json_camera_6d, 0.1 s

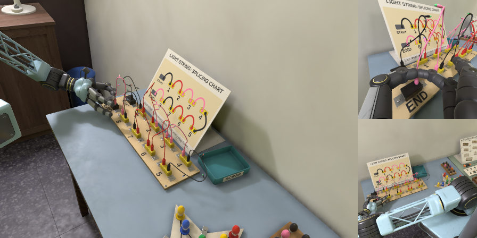R -293 -103 1191, 95 26 14, -6 62 -78, 0, tips 0 -10 159, 30 95 176, 0 7 162, -30 95 177. Base. Camera 751, 9 -79 -61
{"arm": {"position": [-0.293, -0.103, 1.191], "rotation": [0.293, -0.738, -0.608, -0.056, 0.622, -0.781], "gripper": 0.000, "thumb": [0.000, -0.010, 0.159], "index": [0.030, 0.095, 0.176], "middle": [0.000, 0.007, 0.162], "ring": [-0.030, 0.095, 0.177]}, "base": [0.000, 0.000, 0.000]}

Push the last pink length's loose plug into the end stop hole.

{"arm": {"position": [-0.294, -0.102, 1.192], "rotation": [0.295, -0.739, -0.606, -0.055, 0.620, -0.783], "gripper": 0.000, "thumb": [0.000, 0.008, 0.146], "index": [0.030, 0.095, 0.176], "middle": [0.000, -0.022, 0.139], "ring": [-0.030, 0.094, 0.177]}, "base": [0.000, 0.000, 0.000]}
